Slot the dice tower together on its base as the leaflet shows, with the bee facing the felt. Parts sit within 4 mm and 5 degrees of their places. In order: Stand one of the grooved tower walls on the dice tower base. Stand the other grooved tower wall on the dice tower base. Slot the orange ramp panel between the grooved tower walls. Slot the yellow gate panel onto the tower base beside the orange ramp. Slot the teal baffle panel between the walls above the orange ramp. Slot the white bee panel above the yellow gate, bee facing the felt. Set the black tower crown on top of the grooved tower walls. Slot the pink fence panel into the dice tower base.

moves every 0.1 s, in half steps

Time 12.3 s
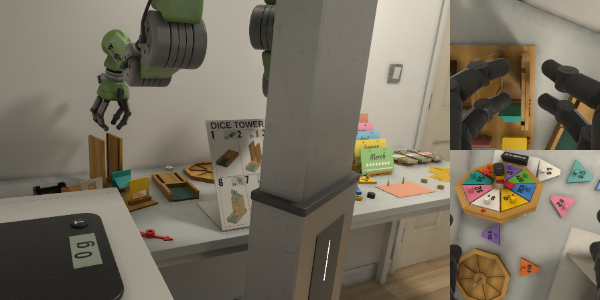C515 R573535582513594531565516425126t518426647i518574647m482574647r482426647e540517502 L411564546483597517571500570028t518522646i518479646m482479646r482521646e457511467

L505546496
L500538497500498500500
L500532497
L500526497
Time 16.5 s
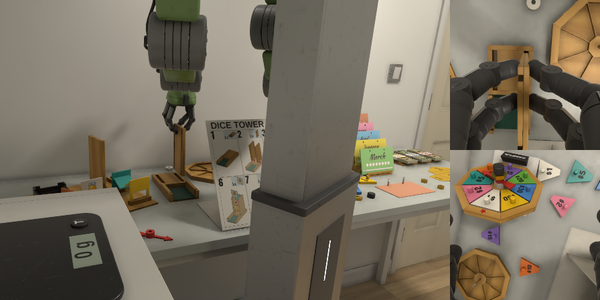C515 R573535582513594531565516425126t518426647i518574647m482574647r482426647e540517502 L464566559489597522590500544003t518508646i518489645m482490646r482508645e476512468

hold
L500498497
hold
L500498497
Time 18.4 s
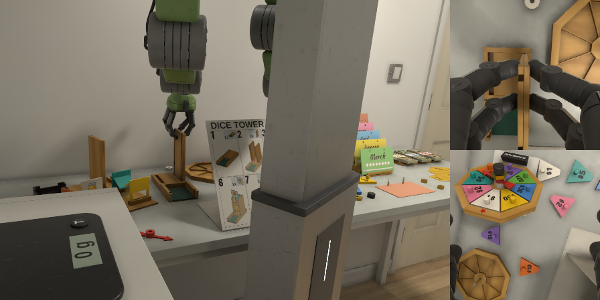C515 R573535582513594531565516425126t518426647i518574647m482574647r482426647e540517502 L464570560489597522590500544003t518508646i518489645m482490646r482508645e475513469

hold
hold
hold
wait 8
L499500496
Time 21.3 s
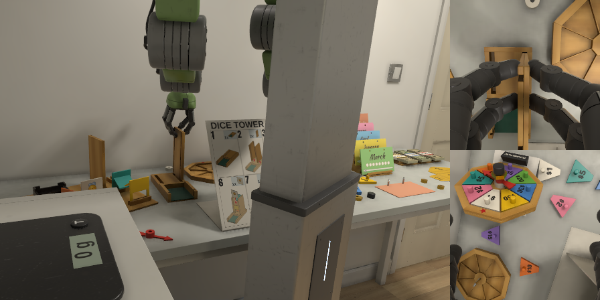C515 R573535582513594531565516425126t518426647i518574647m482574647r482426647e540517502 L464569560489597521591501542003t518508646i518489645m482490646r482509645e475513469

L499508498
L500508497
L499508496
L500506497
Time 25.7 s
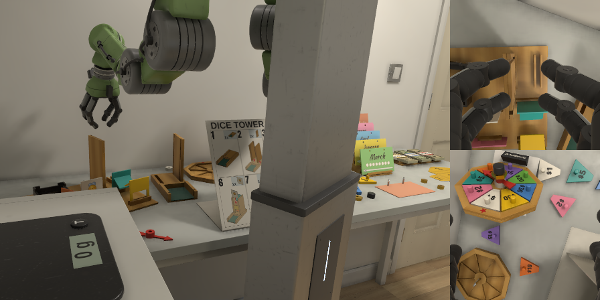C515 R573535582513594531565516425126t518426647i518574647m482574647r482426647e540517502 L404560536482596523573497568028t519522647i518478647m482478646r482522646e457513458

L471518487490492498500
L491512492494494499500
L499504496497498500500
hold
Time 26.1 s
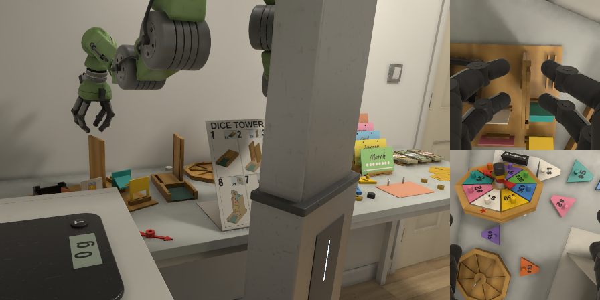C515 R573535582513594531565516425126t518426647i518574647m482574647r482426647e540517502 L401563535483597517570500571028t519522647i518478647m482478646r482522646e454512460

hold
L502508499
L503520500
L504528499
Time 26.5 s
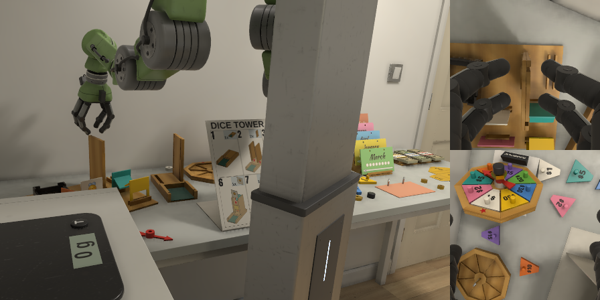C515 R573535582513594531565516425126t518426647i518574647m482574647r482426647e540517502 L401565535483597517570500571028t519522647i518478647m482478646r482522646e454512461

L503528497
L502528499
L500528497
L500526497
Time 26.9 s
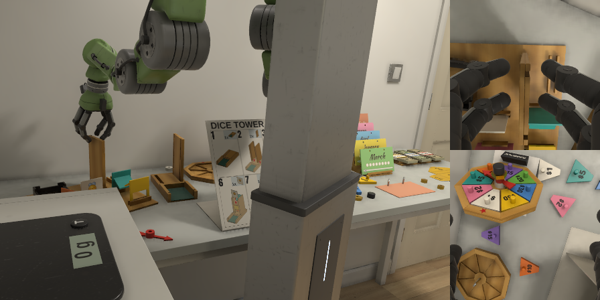C515 R573535582513594531565516425126t518426647i518574647m482574647r482426647e540517502 L401571535483597517571500571028t519522647i518478647m482478646r482522646e455514460

L500520497
L500510497
hold
hold
hold
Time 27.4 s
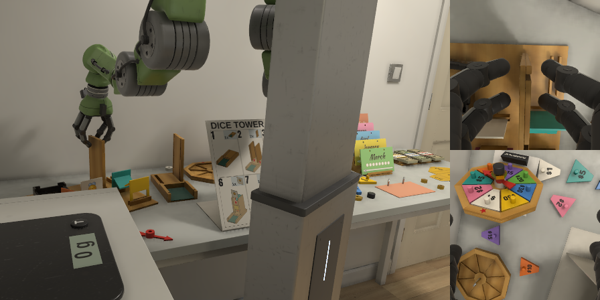C515 R573535582513594531565516425126t518426647i518574647m482574647r482426647e540517502 L401574535483597517570500571028t519522647i518478647m482478646r482522646e455515460

Lt500495500i500505500m500505500r500496500
hold
Lt500495500i500505500r500496500
Lt500495500i500505500m500505500r500496500
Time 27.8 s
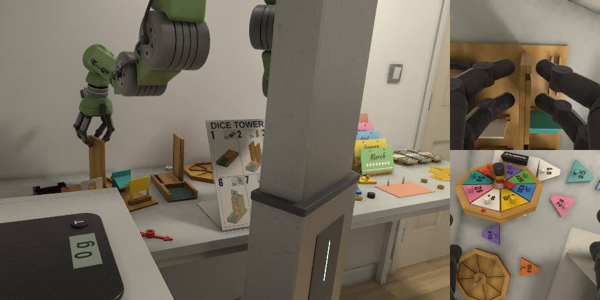C515 R573535582513594531565516425126t518426647i518574647m482574647r482426647e540517502 L401574535483597517570500571018t519517647i518483647m482483646r482518646e455515460

Lt500495500i500505500m500505500r500496500
Lt500495500i500505500m500505500r500496500
Lt500495500i500505500m500505500r500496500
Lt500495500i500505500m500505500r500496500
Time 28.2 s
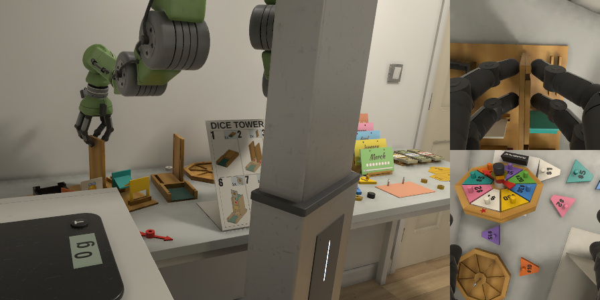C515 R573535582513594531565516425126t518426647i518574647m482574647r482426647e540517502 L401574535483597517570500571008t519511647i518488647m482488647r482513646e455515460

Lt500500499i500501500m500505500r500496500
Lt500501499i500500499m500500499r500496500
Lt500492497i500510496m500510496r500492497
Lt500478490i500529485m500528485r500474486
Lt500468480i500543469m500543469r500459470
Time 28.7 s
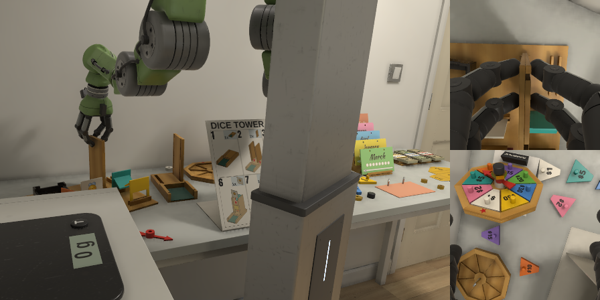C515 R573535582513594531565516425126t518426647i518574647m482574647r482426647e540517502 L401574535483597517571500571005t519510646i518489646m482490646r482511646e455515460

Lt500465476i500546463m500546463r500456464
L502492499r500456466
L502480499t500466477m500545464r500457466
L502468499
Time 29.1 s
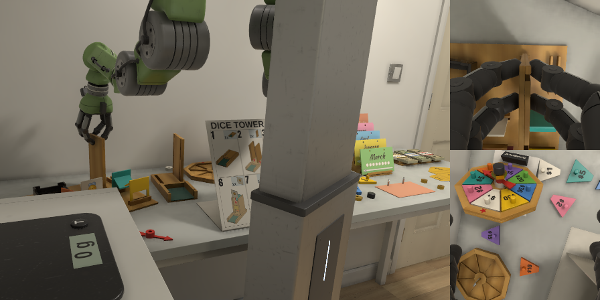C515 R573535582513594531565516425126t518426647i518574647m482574647r482426647e540517502 L401572535483597517571500571003t519509646i518490646m482490646r482509645e455515460

L502462499
L507450499502502499500
L513430500500506500500
L529418507500508500500
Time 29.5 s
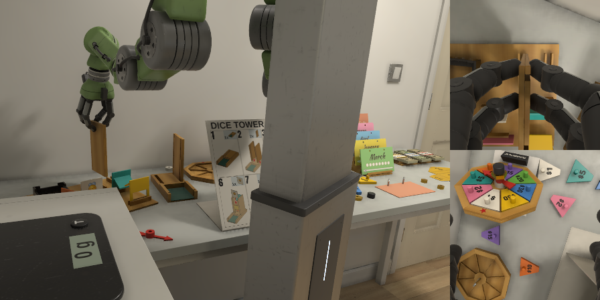C515 R573535582513594531565516425126t518426647i518574647m482574647r482426647e540517502 L403560536483597518572500569003t519509646i518490646m482491646r482509645e455512460

L551418515500512500500
L573436522499514498500e522472508
L591464528499516498500
L601494531499518498500
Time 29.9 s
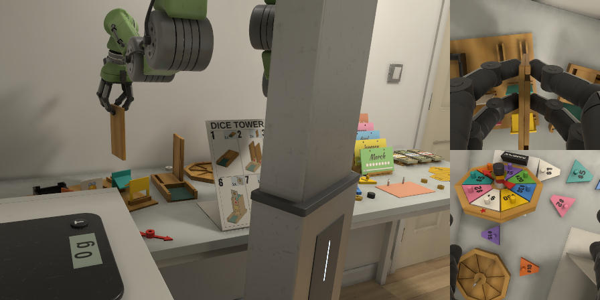C515 R573535582513594531565516425126t518426647i518574647m482574647r482426647e540517502 L419549541485597520579500561003t519509646i518490646m482491646r482509645e460507461

L599514532500518500500
L595532530500518500500
L591544528502516499500
L583550525502516499500
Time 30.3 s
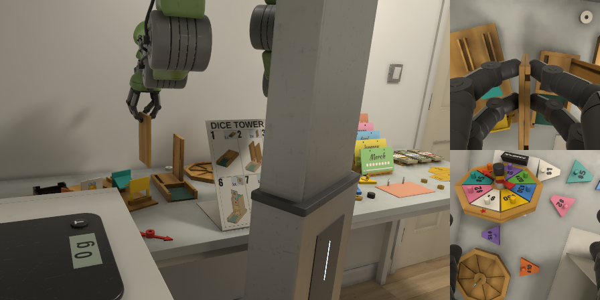C515 R573535582513594531565516425126t518426647i518574647m482574647r482426647e540517502 L439556548487597521586500551003t519509646i518490646m482491646r482509645e467510462

L571552519502514499500
L553548513502512499500
L532538507502510499500
L514524501r500458467
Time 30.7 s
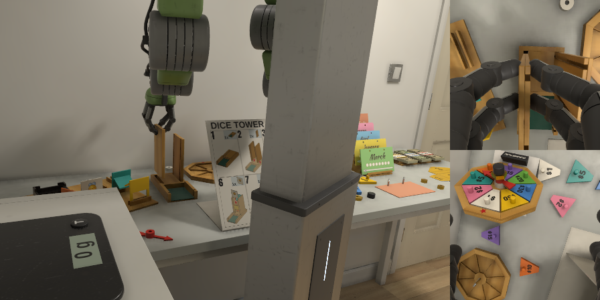C515 R573535582513594531565516425126t518426647i518574647m482574647r482426647e540517502 L449566551489597522590500543003t519509646i518490646m482491646r482509645e471514462

hold
L500500497
hold
hold
L502502499498502501500
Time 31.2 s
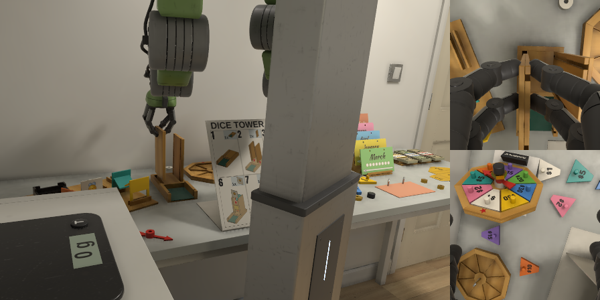C515 R573535582513594531565516425126t518426647i518574647m482574647r482426647e540517502 L449567551489597523590500543003t519509646i518490646m482491646r482509645e471515462

L500506500
L499506498500502503500
hold
hold
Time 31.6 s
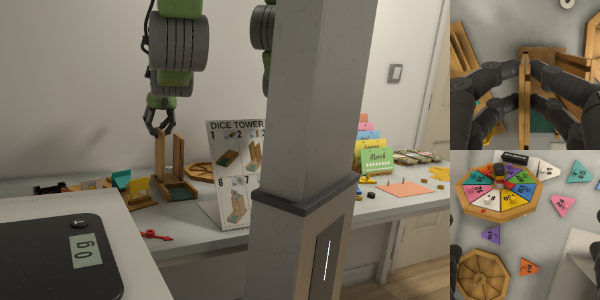C515 R573535582513594531565516425126t518426647i518574647m482574647r482426647e540517502 L449568552488597522591501542003t519509646i518490646m482491646r482509645e471515462

hold
hold
L500500500
L498504501
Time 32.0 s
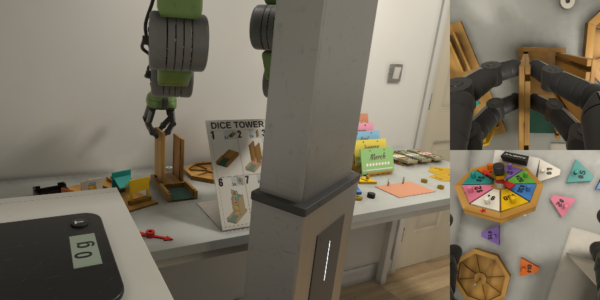C515 R573535582513594531565516425126t518426647i518574647m482574647r482426647e540517502 L449568552488597522591501542003t519509646i518490646m482491646r482509645e471515462

L498506501
L499506498
L500508497500500500500
L502508496
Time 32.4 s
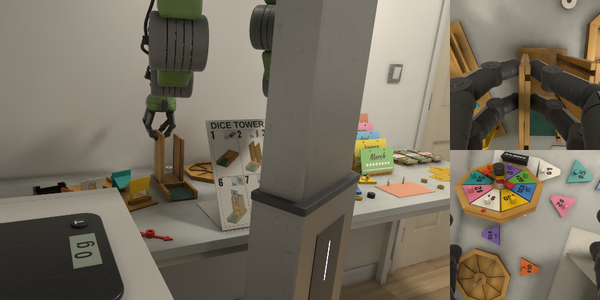C515 R573535582513594531565516425126t518426647i518574647m482574647r482426647e540517502 L448571552488597522591502542003t519509646i518490646m482491646r482510645e471515463

L502506496
L500502497t500466476i500546463r500458468
hold
hold
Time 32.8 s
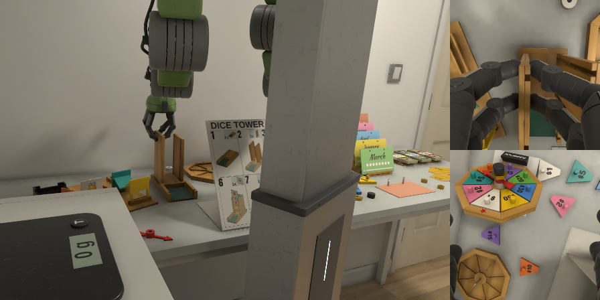C515 R573535582513594531565516425126t518426647i518574647m482574647r482426647e540517502 L449571552488597522591502542003t519509646i518490646m482491646r482509645e471515463

hold
L500504497
L500508497
L500512497
L502512496
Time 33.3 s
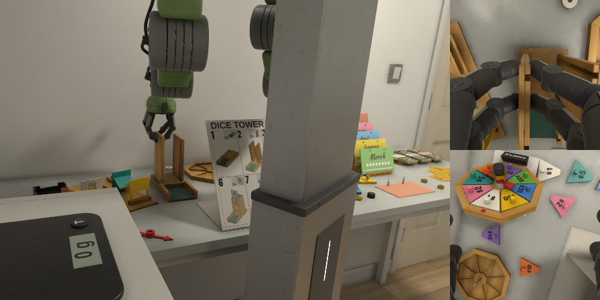C515 R573535582513594531565516425126t518426647i518574647m482574647r482426647e540517502 L449572552488597522591502542003t519509646i518490646m482491646r482510645e471516463

L502514496
L500514497
hold
hold
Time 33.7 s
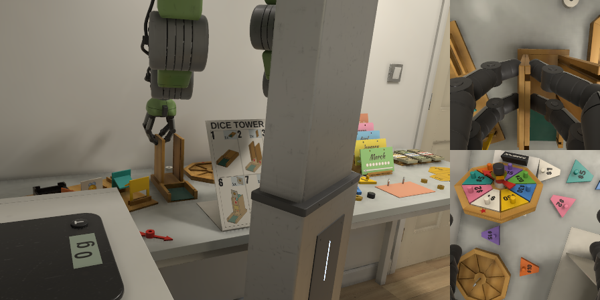C515 R573535582513594531565516425126t518426647i518574647m482574647r482426647e540517502 L449574553488597522591502542003t519509646i518490646m482491646r482510645e471516463

hold
Lt500473484i500538475m500537476r500466479
Lt500490496i500515494m500514494r500487495
L501500494t500501500i500500501m500500501r500500501
Lt500501500i500499500m500499500r500501500
L500500497t500501499i500499499m500499499r500501499
L500500497t500501499i500498499m500498499r500501499
Lt500505499i500495499m500494499r500505499
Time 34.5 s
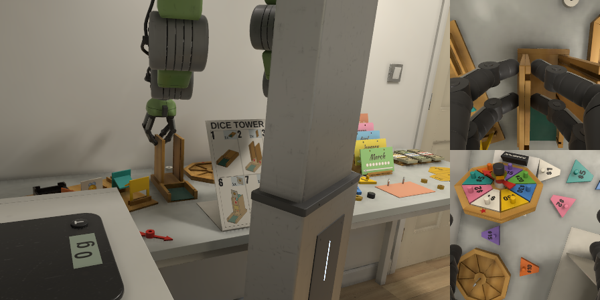C515 R573535582513594531565516425126t518426647i518574647m482574647r482426647e540517502 L449574552488597522591502542009t519512646i518487646m482488646r482512646e471516463

Lt500508500i500493500m500492500r500508500
Lt500506501m500494501r500506501
L500496497t500504501
L500482497
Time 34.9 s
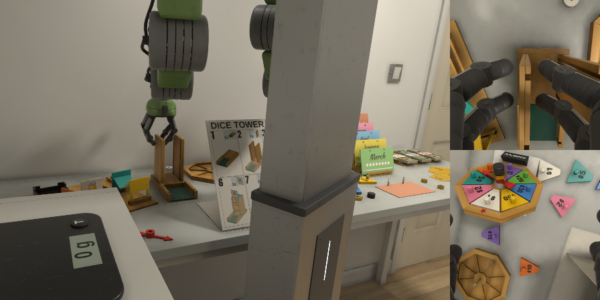C515 R573535582513594531565516425126t518426647i518574647m482574647r482426647e540517502 L449574552488597522591502542023t519519646i518481646m482481647r482519646e471516463

L499466496m500499500r500501500
L493448495502498499500
L482440494503494497500
L452454486509488495500
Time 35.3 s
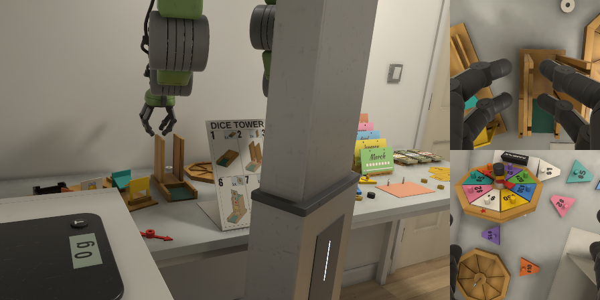C515 R573535582513594531565516425126t518426647i518574647m482574647r482426647e540517502 L447565552489597523590500544024t519520647i518480646m482480647r482520646e470514463

L419476474513482497500
L403492461513480497500
L401500452513480500500
L406506443511478504500
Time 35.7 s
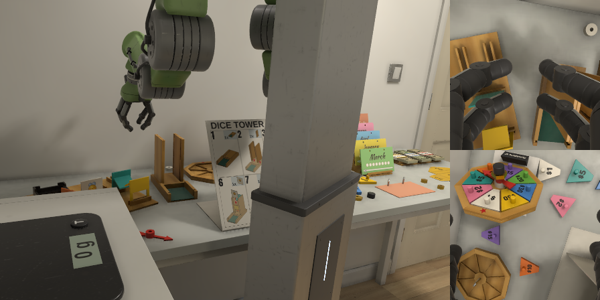C515 R573535582513594531565516425126t518426647i518574647m482574647r482426647e540517502 L428562545487594530583493555024t519520647i518480646m482480647r482520646e465516456

L415510435509478505500
L424514428507478505500
L431516420504478505500
L438520413500478503500
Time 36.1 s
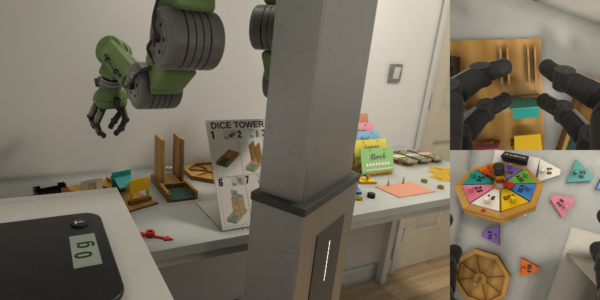C515 R573535582513594531565516425126t518426647i518574647m482574647r482426647e540517502 L411565531480592533574492567024t519520647i518480646m482480647r482520646e465520446

L449522407498478501500
L461524403496478498500
L471526399493480495500
L483528398490480491500
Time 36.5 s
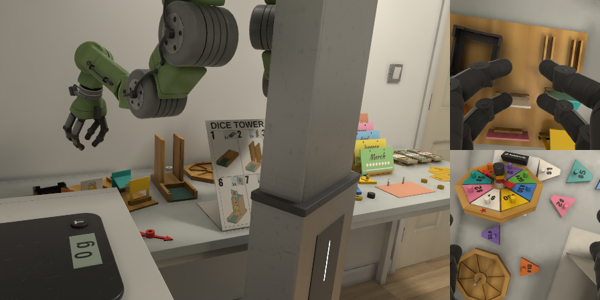C515 R573535582513594531565516425126t518426647i518574647m482574647r482426647e540517502 L402570511477593527562493578024t519520647i518480646m482480647r482520646e468523437

L493530397487480487500
L502534399483480483500
L509538401481480480500
L514540413478482477500
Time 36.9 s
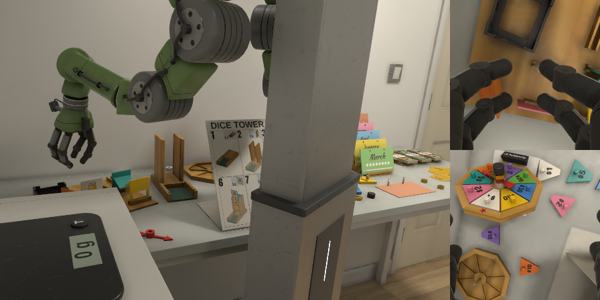C515 R573535582513594531565516425126t518426647i518574647m482574647r482426647e540517502 L402577489485598514549495587024t519520647i518480646m482480647r482520646e470523431

L517540429480484475500
L514534452482486478500
L508528472486490486500
L504516489491496492500
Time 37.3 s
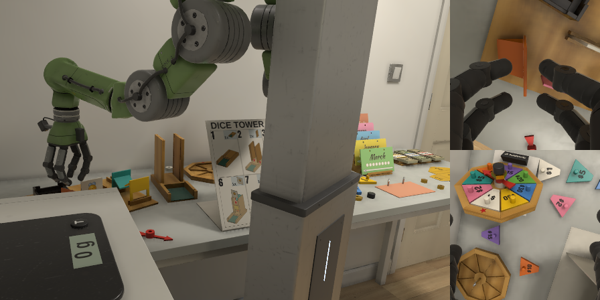C515 R573535582513594531565516425126t518426647i518574647m482574647r482426647e540517502 L405585478499600501540499592024t519520647i518480646m482480647r482520646e468522432

hold
hold
hold
hold
hold
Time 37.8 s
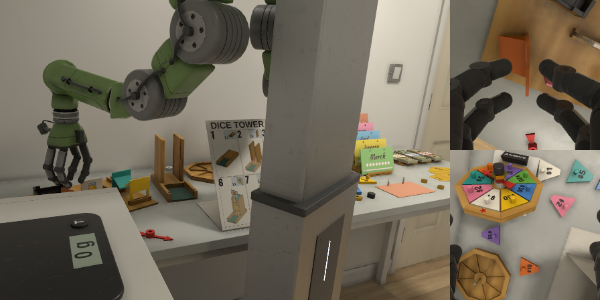C515 R573535582513594531565516425126t518426647i518574647m482574647r482426647e540517502 L405586477500600500540500592024t519520647i518480646m482480647r482520646e467522433

hold
hold
L501510502501498502500
L503522503
L504528502502498499500
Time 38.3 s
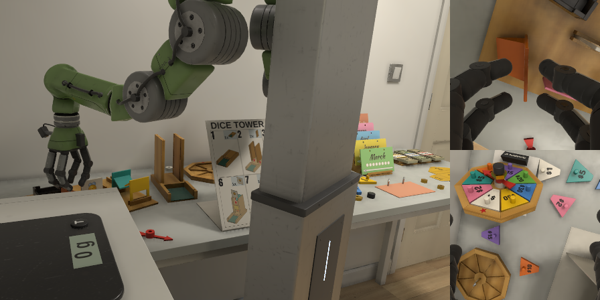C515 R573535582513594531565516425126t518426647i518574647m482574647r482426647e540517502 L405589478500600500539500592024t519520647i518480646m482480647r482520646e468523433

L503528500502498499500
L502526499
L500520500
L502510499
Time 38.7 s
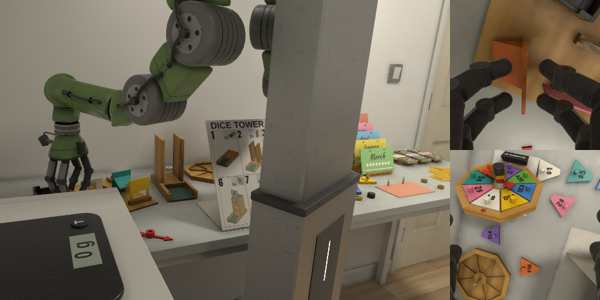C515 R573535582513594531565516425126t518426647i518574647m482574647r482426647e540517502 L405594478500600500538499592024t519520647i518480646m482480647r482520646e467524433

hold
hold
L500500497
Lt500497500i500502500m500503500r500498500
Lt500495500i500505500m500505500r500495500
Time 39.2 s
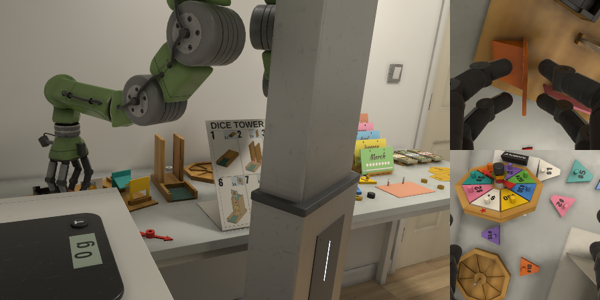C515 R573535582513594531565516425126t518426647i518574647m482574647r482426647e540517502 L405594478500600500538499592022t519518647i518481646m482481647r482519646e467525433

Lm500505500
Lt500495500i500505500m500505500r500495500
Lt500495500i500505500m500505500r500495500
Lt500495500i500505500m500505500r500495500
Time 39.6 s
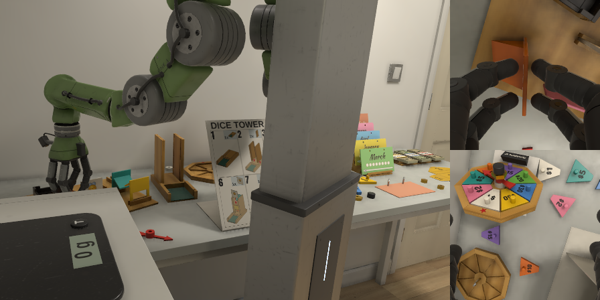C515 R573535582513594531565516425126t518426647i518574647m482574647r482426647e540517502 L405594478500600500538499592009t519512647i518487647m482487647r482513647e467525433

Lt500495500i500505500m500505500r500495500
Lt500495500i500505500m500505500r500495500
Lt500495500i500505500m500505500r500495500
Lt499500500i500501500m500506500r500495500
Lt500497498i500505498m500505498r500496498
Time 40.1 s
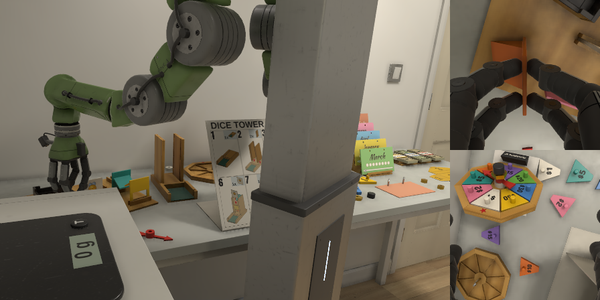C515 R573535582513594531565516425126t518426647i518574647m482574647r482426647e540517502 L405594478500600501538499592002t519508647i518490647m482491648r482509647e467525433

Lt500490495i500515493m500514493r500487493
Lt500483492i500523488m500522487r500478488
Lt500483491i500524487m500524486r500476487
L502496499
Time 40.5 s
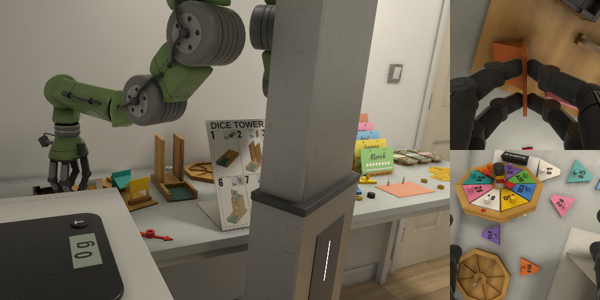C515 R573535582513594531565516425126t518426647i518574647m482574647r482426647e540517502 L405594478500600500538499592000t519506646i518492646m482493646r482508646e467525433

L502486499i500524487m500523487
L500474500501498502500
L501462504503496503500
L502452514504492505500e504482499
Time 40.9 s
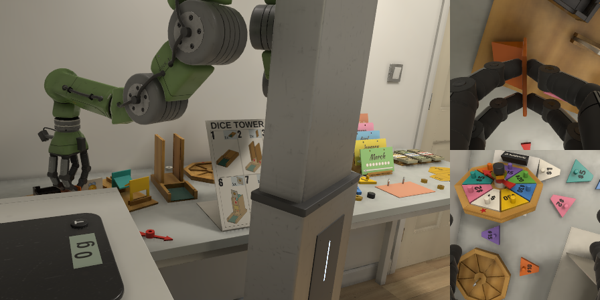C515 R573535582513594531565516425126t518426647i518574647m482574647r482426647e540517502 L405589479499600501537499593000t519506646i518492646m482493646r482507646e468524432

L505440535506486508500
L510430556510482509500
L516428573512480508500
L521432584514478507500
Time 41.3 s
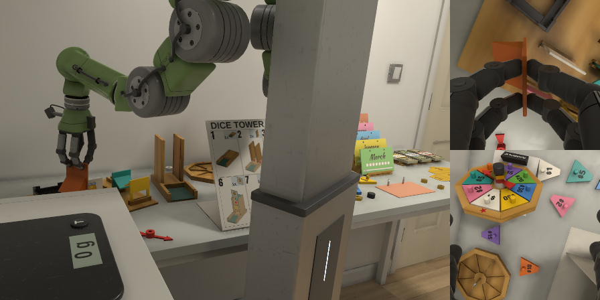C515 R573535582513594531565516425126t518426647i518574647m482574647r482426647e540517502 L407576490493599507526495597000t519506646i518492646m482493646r482507646e469520434

L526440590512478505500
L530444592511478501500
L535448593512480498500
L541452590510480497500
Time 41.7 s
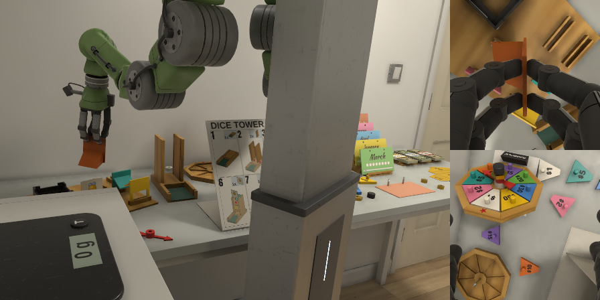C515 R573535582513594531565516425126t518426647i518574647m482574647r482426647e540517502 L413564510489598514510488599000t519506646i518492646m482493646r482507646e466518441

L547454588509478495500
L552456587508478494500
L556460586506480492500
L562462587502480490500
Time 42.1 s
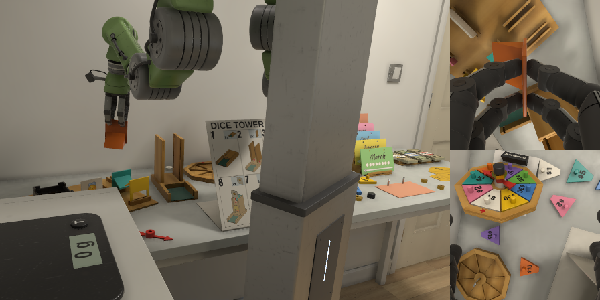C515 R573535582513594531565516425126t518426647i518574647m482574647r482426647e540517502 L423555529490598517494483598000t519506646i518492646m482493646r482507646e464515453

L566466583500478490500
L570470582498476488500
L577474577497476490500
L580480571492476491500
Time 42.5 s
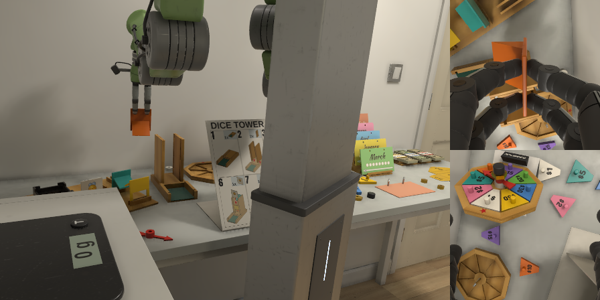C515 R573535582513594531565516425126t518426647i518574647m482574647r482426647e540517502 L438549547495599513476486596000t519506646i518492646m482493646r482507646e464508468

L578492563487476490500
L570502553485476492500
L551514533488480495500
L530518517492486496500
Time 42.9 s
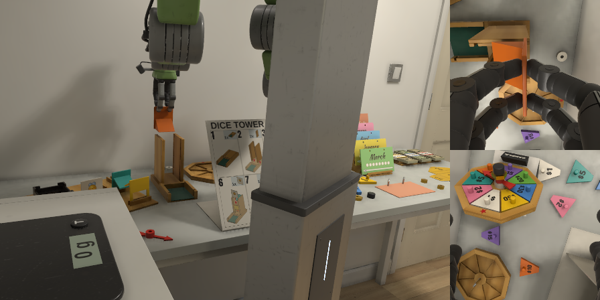C515 R573535582513594531565516425126t518426647i518574647m482574647r482426647e540517502 L453549558499600502459498591000t519506646i518492646m482493646r482507646e468501482

L513512503
L503502497
hold
hold
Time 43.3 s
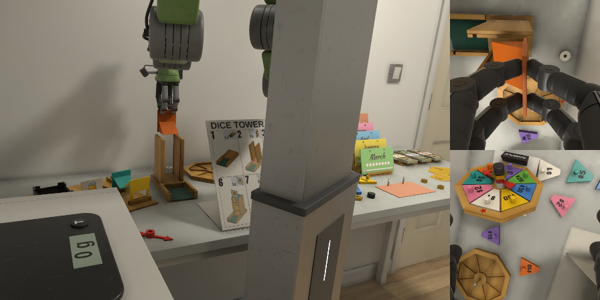C515 R573535582513594531565516425126t518426647i518574647m482574647r482426647e540517502 L455551559500600500457500590000t519506646i518492646m482493646r482507646e468501484

hold
hold
L499502498499500498500
L499506498497502500500
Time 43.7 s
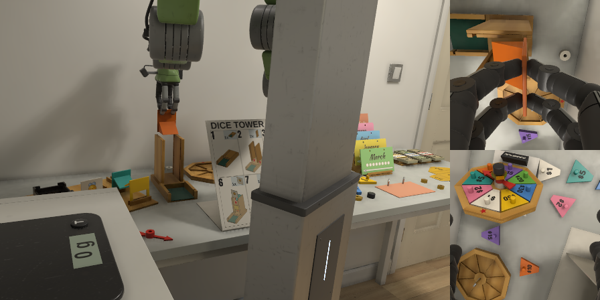C515 R573535582513594531565516425126t518426647i518574647m482574647r482426647e540517502 L455552559500600500457500590000t519506646i518492646m482493646r482507646e468501484

L500508497
L501508494500502500500
L499506496
L500506497
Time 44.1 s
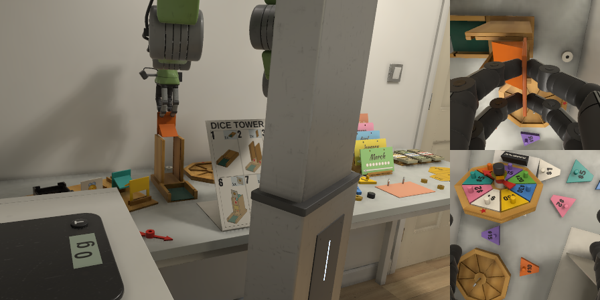C515 R573535582513594531565516425126t518426647i518574647m482574647r482426647e540517502 L454554559500600499458501591000t519506646i518492646m482493646r482507646e468501484

L500506497
L500508497
hold
hold
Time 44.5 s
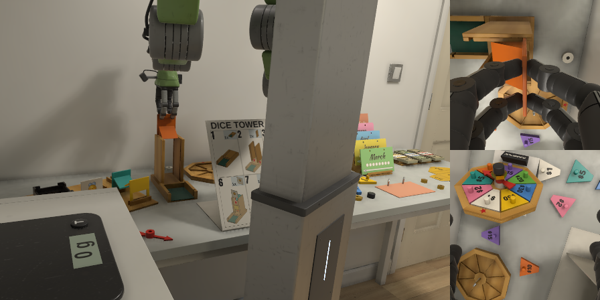C515 R573535582513594531565516425126t518426647i518574647m482574647r482426647e540517502 L454555559500600499458501591000t519506646i518492646m482493646r482507646e468502484

hold
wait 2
L501498494
hold
hold
